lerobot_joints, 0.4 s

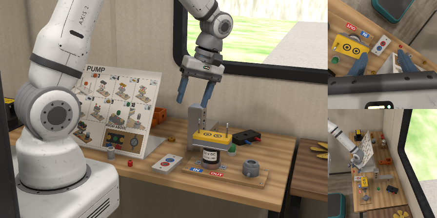R joints 30 19 112 9 62 -76, 440 -182 240, -13 23 -97, -64 73 25, 66. Torso joints 597. Base. Camera -508 -542 566, 85 40 -33, 43 -90 1
{"j1.pos": 29.6, "j2.pos": 19.1, "j3.pos": 112.2, "j4.pos": 8.7, "j5.pos": 61.8, "j6.pos": -75.6, "grip.pos": 60, "t1.pos": 596.6, "forward.pos": 0.0, "left.pos": 0.0, "turn_left.pos": 0.0}

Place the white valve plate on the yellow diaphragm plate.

{"j1.pos": 25.2, "j2.pos": 19.0, "j3.pos": 122.4, "j4.pos": 6.6, "j5.pos": 48.4, "j6.pos": -58.8, "grip.pos": 69, "t1.pos": 596.6, "forward.pos": -0.2, "left.pos": 0.0, "turn_left.pos": 0.0}
